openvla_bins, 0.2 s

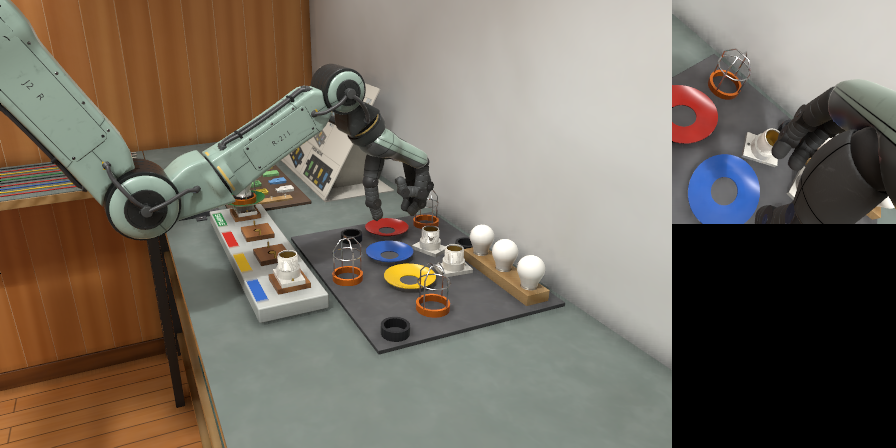R 106 -30 1060, 1 92 39, 89 -19 41, 48, tips 19 22 148, 31 90 150, 8 89 149, -13 48 80. Base. Camera 512, -3 -92 -39

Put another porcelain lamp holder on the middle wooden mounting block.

158 127 148 128 129 129 106 128 128 128 128 128 128 128 128 128 128 128 128 128 128 128
